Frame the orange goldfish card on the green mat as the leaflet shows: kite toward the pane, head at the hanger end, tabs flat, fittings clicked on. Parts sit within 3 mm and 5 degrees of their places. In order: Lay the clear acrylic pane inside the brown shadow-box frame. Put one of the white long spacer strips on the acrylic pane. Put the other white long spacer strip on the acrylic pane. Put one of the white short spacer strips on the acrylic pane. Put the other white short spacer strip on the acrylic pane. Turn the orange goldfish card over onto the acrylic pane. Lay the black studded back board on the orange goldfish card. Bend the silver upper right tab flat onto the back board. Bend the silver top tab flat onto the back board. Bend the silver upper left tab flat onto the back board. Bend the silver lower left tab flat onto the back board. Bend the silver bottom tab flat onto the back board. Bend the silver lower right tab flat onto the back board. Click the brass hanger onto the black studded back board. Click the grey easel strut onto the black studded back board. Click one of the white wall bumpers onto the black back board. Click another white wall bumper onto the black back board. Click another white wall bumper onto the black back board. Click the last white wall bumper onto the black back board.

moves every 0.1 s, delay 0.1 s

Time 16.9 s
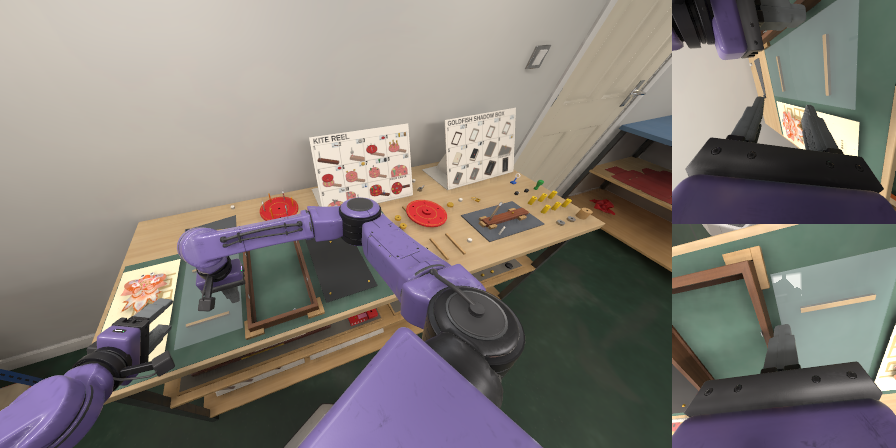C544 R431644322500600500406500467000e514589341 L405625302490551585484584448054e382554188 E457545

L505527472530480493500e499570482
L507531473529483493500e502557497
L508534478525487494500e503548508
L508534485518492495500
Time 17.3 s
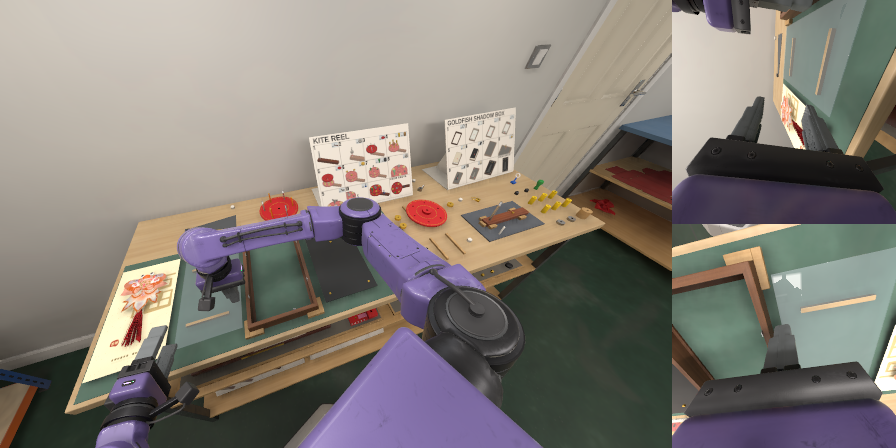C544 R431644323500600500406500467000e513589341 L405634292472523593500597476054e379580179 E457545

L506529492510496497500
L504518497
hold
hold
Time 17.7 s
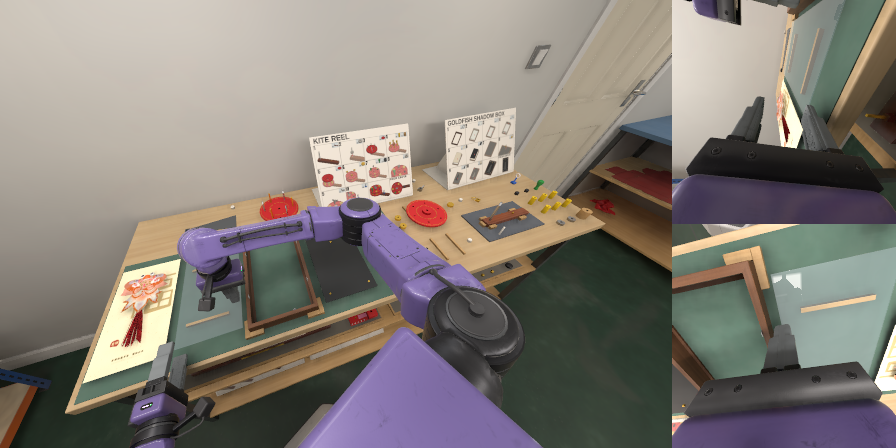C544 R431645322500600500406500467000e513589341 L407642289468512594504599488054e380590183 E457545

hold
hold
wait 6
R500509499 L498503502500499500500
R500518499 L497506505
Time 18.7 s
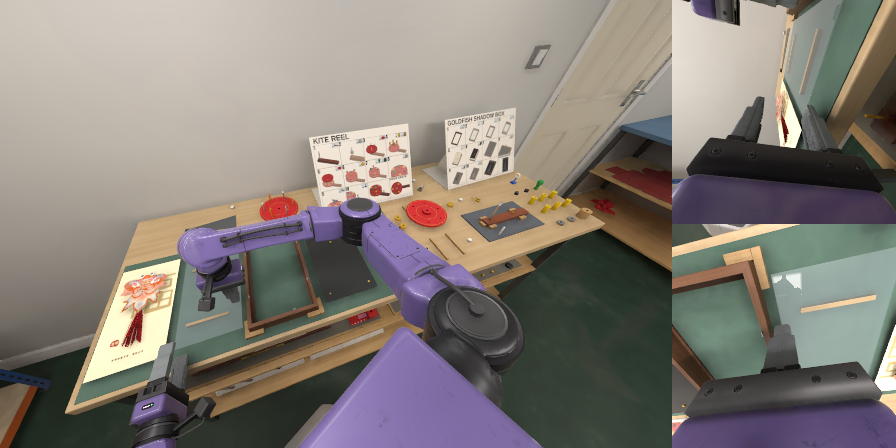C544 R431645322500600500406500467000e513589341 L407643289468512594504599488054e380591183 E457545

R500523498500499500500 L496508508
R501521499e501514497 L497507509
R503515500e503510499 L498505506
R505510501e505508500
